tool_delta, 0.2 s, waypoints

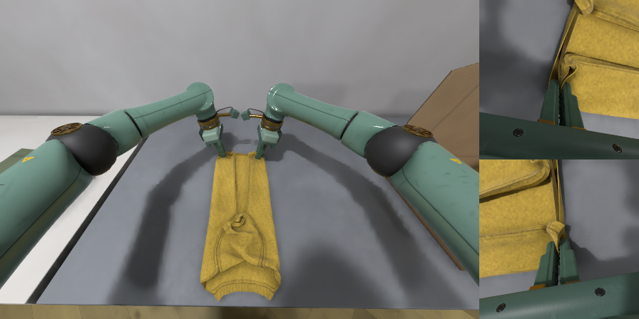R 69 407 431, -23 97 -8, -1 8 100, 5. L -62 405 438, 25 96 -7, 0 -7 -100, 4. Base. Head 0 45. Camera 424, 0 71 71, 100 0 0

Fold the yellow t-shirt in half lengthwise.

R499499503500500500495 L500502500500500500501 E500500
